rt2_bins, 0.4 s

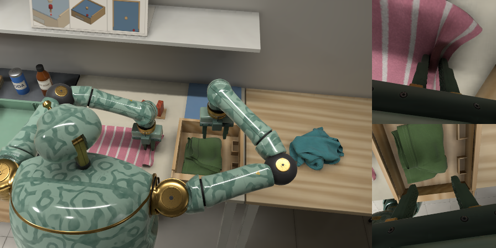R 419 -347 192, 0 0 -100, 9 -100 0, 59. L 469 -96 14, 1 -1 -100, 0 -100 1, 19. Base. Camera -398 -320 1213, 64 6 -77, 11 -99 2

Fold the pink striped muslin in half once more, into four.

0 128 128 128 128 128 128 119 128 128 128 128 128 128 222 128 128 128
